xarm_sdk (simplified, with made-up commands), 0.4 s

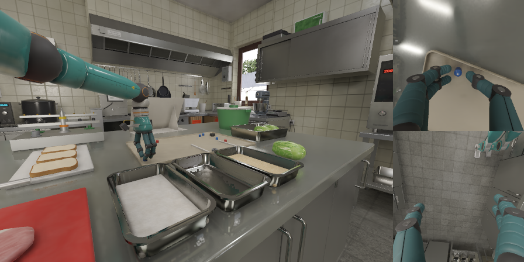R 386 -456 444, 0 0 -100, 0 100 0, 126, tips 0 -75 146, 12 74 147, -12 74 147. L 455 630 29, 1 -6 -100, -8 99 -6, 27, tips 0 23 145, 12 -21 146, -12 -21 147. Base. Head 45 10. Camera 174 66 227, 70 70 -17, 71 -71 0
right.set_servo_cartesian([385.6, -456.1, 443.9, -179.9, -0.2, 180.0])
right.set_gripper_position(850)
right.move_thumb(0.0, -74.9, 145.6)
right.move_index(11.5, 73.6, 146.7)
right.move_middle(-11.5, 73.6, 146.7)
left.set_servo_cartesian([454.8, 630.4, 29.4, -176.5, 0.1, -175.1])
left.set_gripper_position(180)
left.move_thumb(0.0, 22.6, 145.5)
left.move_index(11.5, -21.2, 146.2)
left.move_middle(-11.5, -21.3, 146.9)
base.move(0.0, 0.0, 0.0)
head.move(44.9, 10.0)

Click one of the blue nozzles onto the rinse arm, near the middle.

right.set_servo_cartesian([385.2, -456.1, 444.2, -179.9, -0.2, 180.0])
left.set_servo_cartesian([454.0, 630.8, 19.7, -176.6, 0.1, -175.1])
left.move_thumb(0.0, 22.2, 144.9)
left.move_index(11.5, -22.1, 146.2)
left.move_middle(-11.5, -22.0, 146.1)
base.move(-0.2, 0.0, 0.0)
